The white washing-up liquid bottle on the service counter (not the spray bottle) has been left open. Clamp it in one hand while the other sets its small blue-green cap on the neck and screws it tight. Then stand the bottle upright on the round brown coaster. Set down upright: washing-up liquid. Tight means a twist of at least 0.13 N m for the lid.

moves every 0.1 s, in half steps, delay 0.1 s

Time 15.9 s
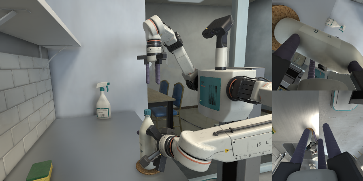C509 R520522435500600500551500586046e564463524 L507576395455534582442419502088e631531347

hold
hold
hold
hold
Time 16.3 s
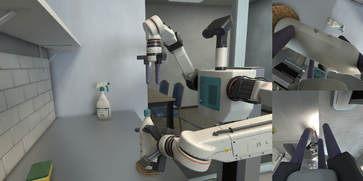C509 R520522435500600500551500586046e564463524 L507576395455534582442419502115e631531347

L503496501
L508494495
L515490486
L524482471
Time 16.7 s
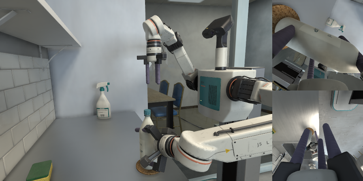C509 R520522435500600500551500586046e564463524 L508576394455534582442419502115e633531347

L533472451
L540466435
L543462426
L542464431
